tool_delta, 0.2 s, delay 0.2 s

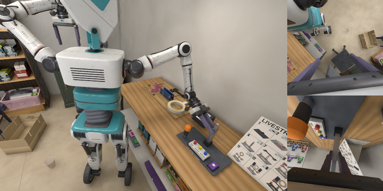R 456 582 521, 44 45 -78, 87 1 50, 23. L -540 248 1014, 0 100 0, -100 0 2, 128. Base. Camera 720, 3 56 83, 100 -6 0

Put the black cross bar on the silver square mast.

R509501504499501500491 L500500500 B500500500
